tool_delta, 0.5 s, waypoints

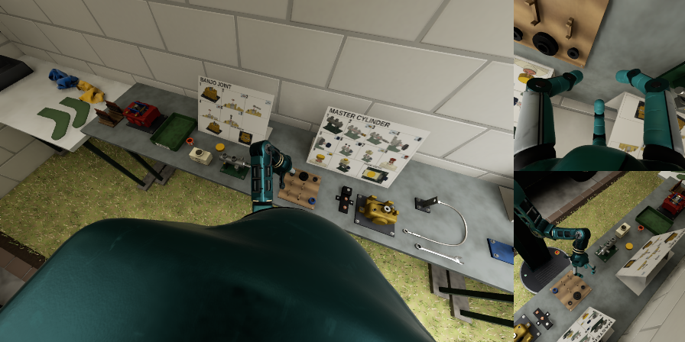R 111 698 410, 14 91 40, -89 -6 45, 58, tips 0 -37 153, 32 19 152, -32 18 152. Base. Camera 801, 0 87 49, 100 0 0

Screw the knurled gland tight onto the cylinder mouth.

R469382559514548536501t500500500i500500500m500500500 B500500500
